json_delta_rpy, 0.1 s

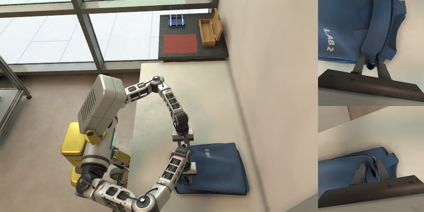R 465 -134 872, 11 -21 -97, -99 0 -11, 33. L 463 48 869, 9 -29 -95, -100 0 -10, 34. Base. Camera 409 -516 1959, -7 62 -78, 100 4 -6

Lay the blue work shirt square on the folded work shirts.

{"right": {"position": {"x": 0.1, "y": -0.2, "z": 0.6}, "rotation": {"roll": 0.1, "pitch": 0.6, "yaw": 0.0}, "grip": 0.42}, "left": {"position": {"x": 0.0, "y": 0.0, "z": 0.6}, "rotation": {"roll": 0.0, "pitch": 0.7, "yaw": 0.0}, "grip": 0.44}}
